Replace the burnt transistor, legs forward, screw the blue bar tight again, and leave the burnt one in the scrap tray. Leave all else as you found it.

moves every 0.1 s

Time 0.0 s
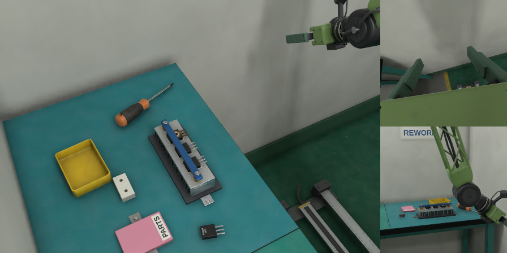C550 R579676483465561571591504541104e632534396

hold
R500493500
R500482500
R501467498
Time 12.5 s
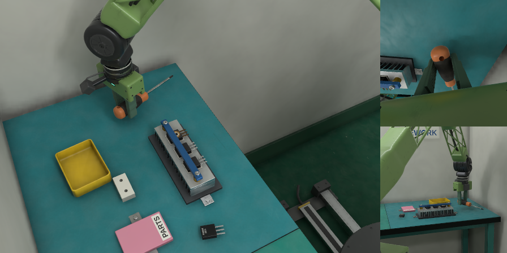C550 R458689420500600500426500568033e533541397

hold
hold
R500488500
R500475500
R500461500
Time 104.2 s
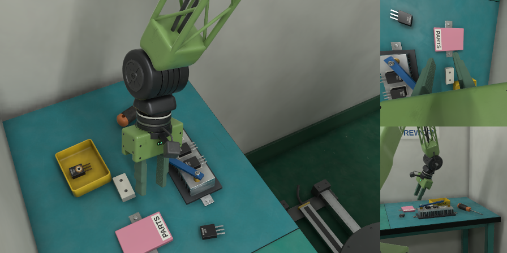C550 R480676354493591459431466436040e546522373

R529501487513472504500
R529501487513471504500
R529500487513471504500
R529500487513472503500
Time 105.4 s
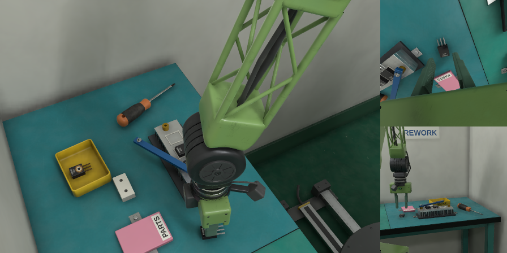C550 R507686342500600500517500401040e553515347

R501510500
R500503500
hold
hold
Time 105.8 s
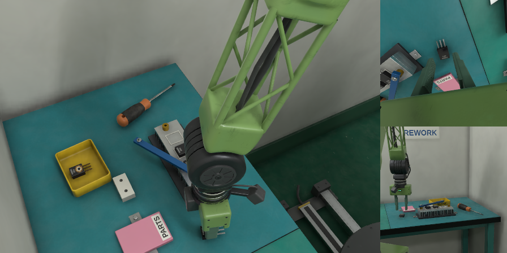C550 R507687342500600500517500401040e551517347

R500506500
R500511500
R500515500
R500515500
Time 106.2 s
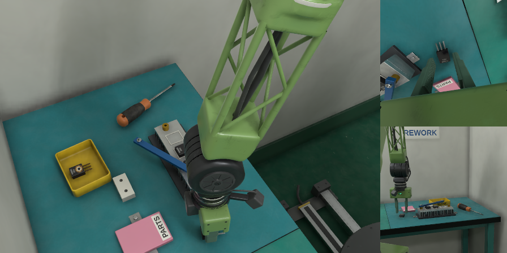C550 R507692342500600500517500401040e547520346

R500514500
R501511500
hold
R500502500500500500476
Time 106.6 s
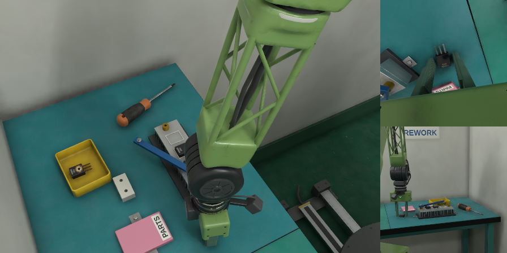C550 R507696342500600500517500401040e544523346

hold
hold
hold
hold
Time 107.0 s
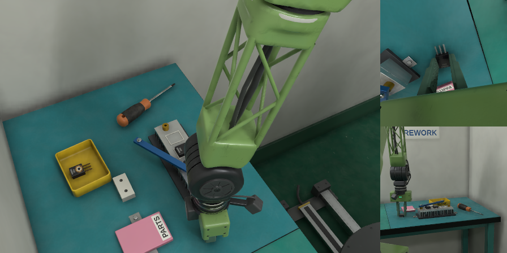C550 R507696342500600500517500401025e544523346

hold
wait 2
R500499500
R500497500
R500495500
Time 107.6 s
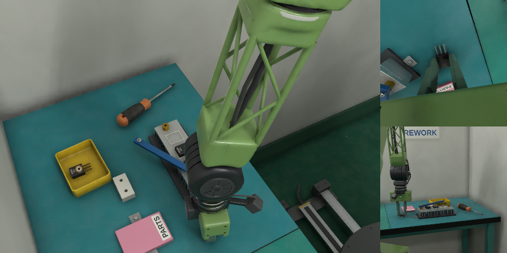C550 R507695342500600500517500401025e544523346

R500491500
R500489500
R500488500
R500490499
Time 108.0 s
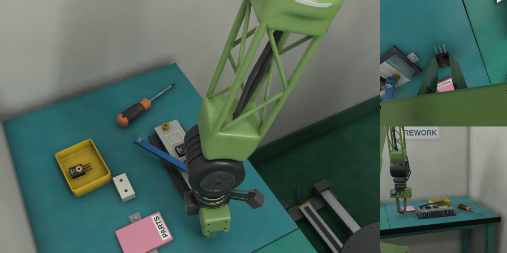C550 R507691342500600500517500401025e548520346

R500494500
hold
hold
hold
R500489499
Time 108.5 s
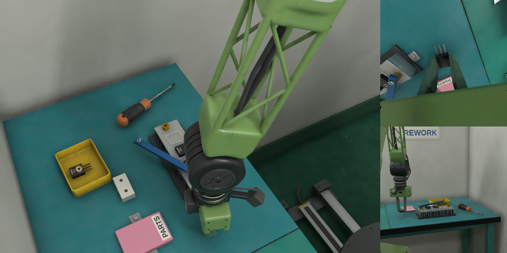C550 R507690342500600500517500401025e549519346

R499476501
R498465509500498499500
R494464520499497497500
R489476534498495495500
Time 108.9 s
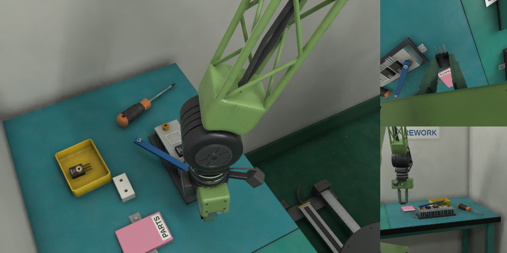C550 R506677346501600499519499402025e558511350

R485492545497493495500
R484501550497492494500
R485500551497492494500
R484500550498492494500
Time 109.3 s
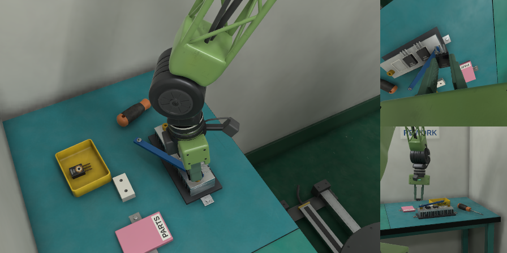C550 R499674366510599495530492405025e554514366

R484500550498492494500
R484500550497493494500
R485501549497493495500
R488506539498494496500
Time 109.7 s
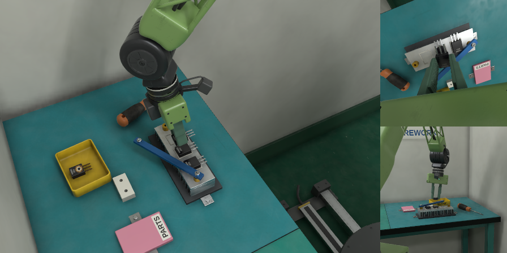C550 R492674388520598492539485409025e548521380

R492511526499496497500
R496516513
R499516504
R500510500
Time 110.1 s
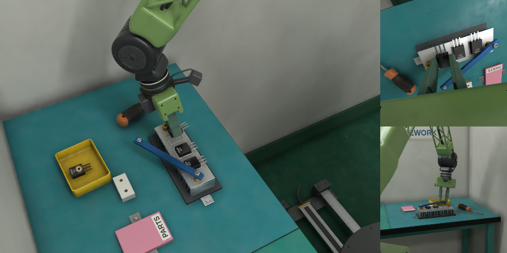C550 R490680396523597492542483411025e543526385

hold
hold
hold
R500502500
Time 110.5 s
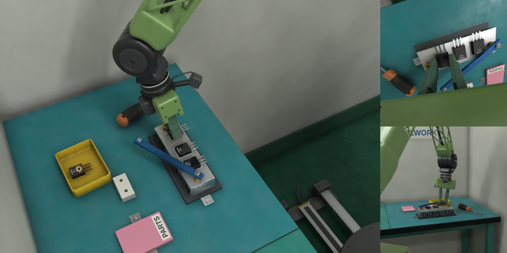C550 R490681396523597492542483411025e542527385

R500505500
R500506500
R500505500
R500504500
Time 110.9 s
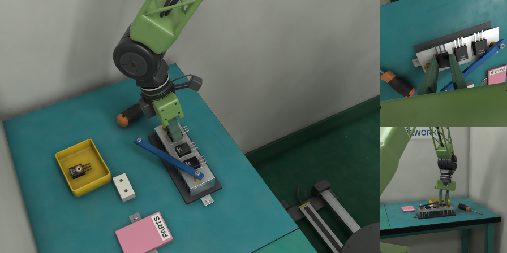C550 R490683396523597492542483411025e541528386

R500504500
R499502501
R498500501
R497500501
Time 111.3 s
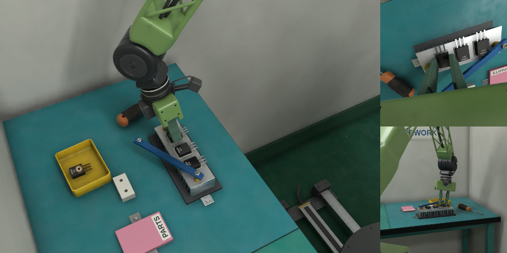C550 R489684396523597492542483411025e540529386

R496500501
R497501501502499505500
R497502501504499511500
R497503501504499514500
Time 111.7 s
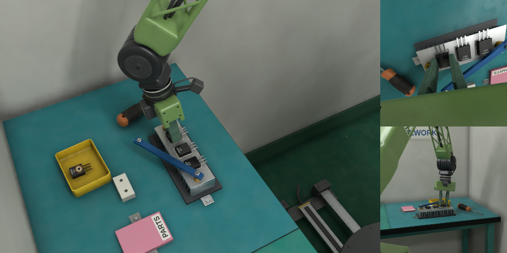C550 R489685396515599495544489411025e542527385

R498503501504499513500
R498502500503500510500
R499502500502500506500
R500501500
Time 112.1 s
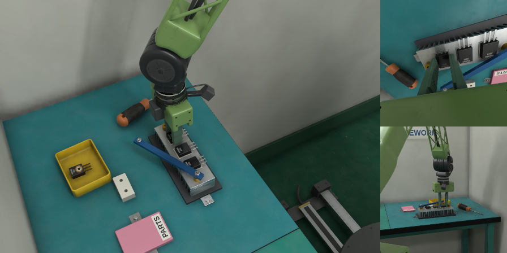C550 R488686396500600499546499411025e546523384

R501501500
R501501500500500500500
hold
hold
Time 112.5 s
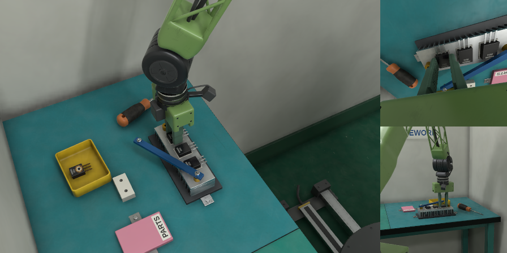C550 R489686396500600500546500411025e546523384

R500501499500500500510
R501501499500500500508
hold
R500500500
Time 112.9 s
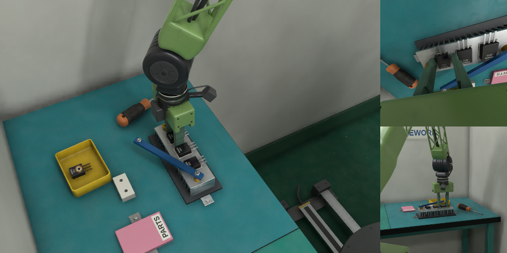C550 R489686396500600500546500411035e546523384

hold
hold
hold
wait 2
R500489500
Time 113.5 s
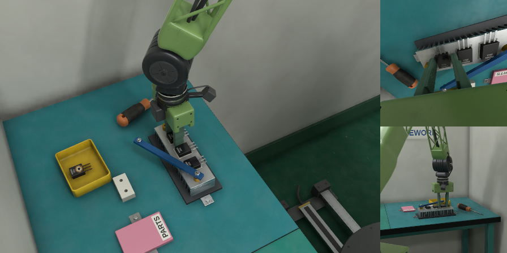C550 R489686396500600500546500411033e546523384

R500476500500500500497
R497463499501499500500
R493460498502496500500
R493472499507487499500
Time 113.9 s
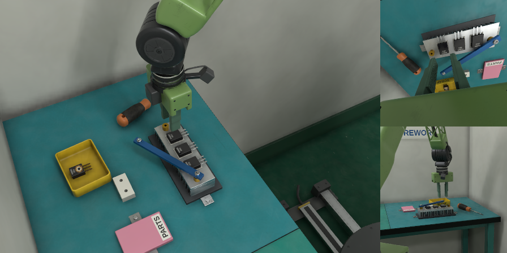C550 R487670396499600503551503414030e554515381

R494487501512477499500
R493497501515472499500
R493496502516471499500
R491496501516472499500
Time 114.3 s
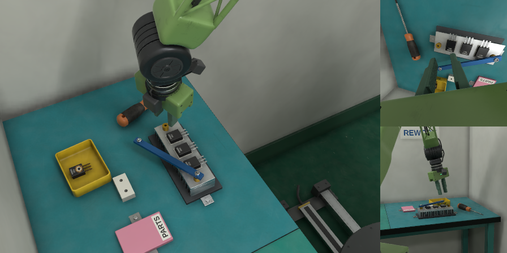C550 R484668396496597524581517444030e555514373

R490497500516472499500
R490497500515473499500
R490498499514474499500
R490498499514475500500
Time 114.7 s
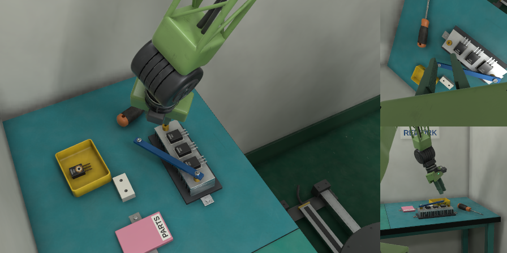C550 R479667396484590541596524485030e554514367

R490497498514475500500
R490498497514475499500
R490498497514475499500
R490498497514475499500
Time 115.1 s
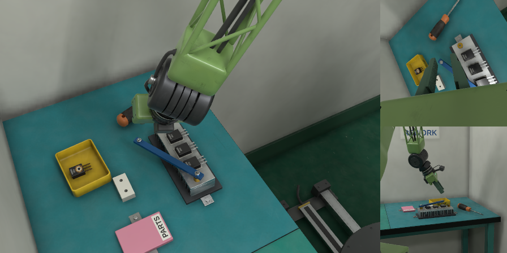C550 R475666395467581549594522527030e553514362

R490498497513475500500
R490499497513475500500
R491500496514475499500
R491500496514475499500
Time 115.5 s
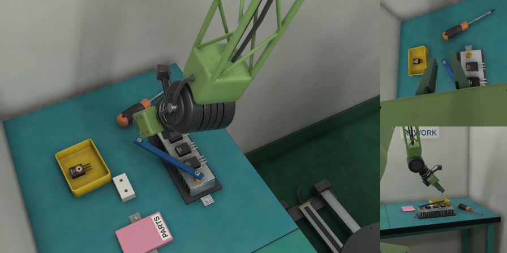C550 R471665393450571549577511563030e552515361

R492501495514475499500
R493504496512477500500
R494513496507485500500
R495520497503494500500
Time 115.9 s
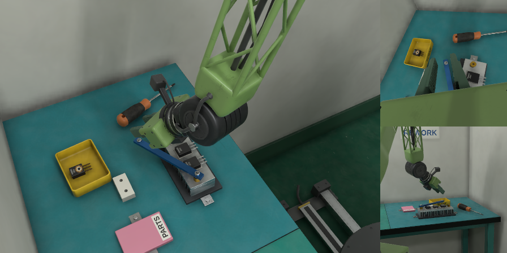C550 R468669391437565543557500582030e548519363

R496522498
R499518500
R500510501
R500504500
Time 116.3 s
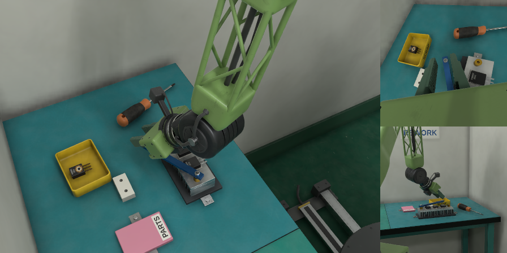C550 R468676391437564543556500583030e542524363

hold
hold
R500505500
R500511500
R500513500
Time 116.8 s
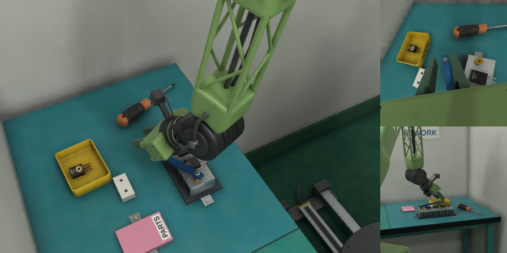C550 R468678391437565543557500582030e540526363

R500511501
R500506501
R500502500500500500470
hold
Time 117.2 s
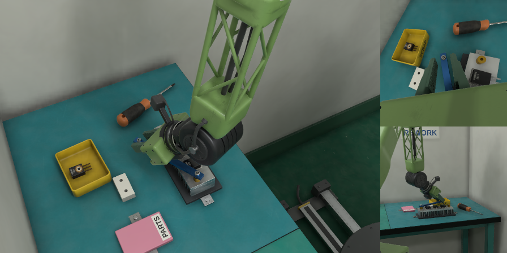C550 R468681391437564543556500583029e538529363

hold
hold
hold
hold
